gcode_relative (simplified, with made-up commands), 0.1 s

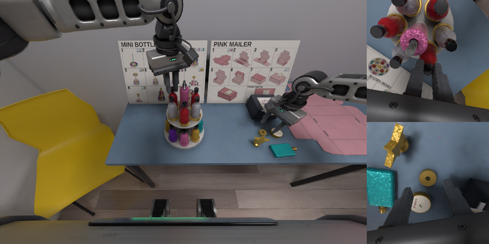R 419 -367 64, -1 0 -100, 89 45 0, 50. L 454 37 230, 0 0 -100, -46 89 0, 15. Base. Head 0 53. Camera 115 0 489, 61 0 -80, 0 -100 0

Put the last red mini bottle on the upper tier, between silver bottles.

T1 G91 G1 X-0.1 Y-0.6 Z-6.0
T2 G91 G1 X-0.1 Y0.4 Z-1.4 A0.0 B0.0 C0.0 S31.7
